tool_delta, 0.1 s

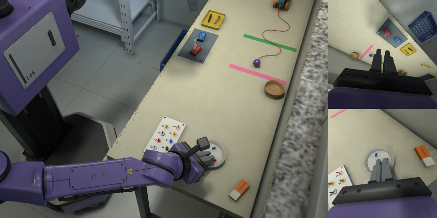R 115 717 359, 63 64 45, 58 0 -81, 5. L 88 524 774, 26 97 3, -8 -1 100, 11. Camera 740, 0 81 59, 100 0 0

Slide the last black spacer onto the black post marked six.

R506500494501499499499 L500500500
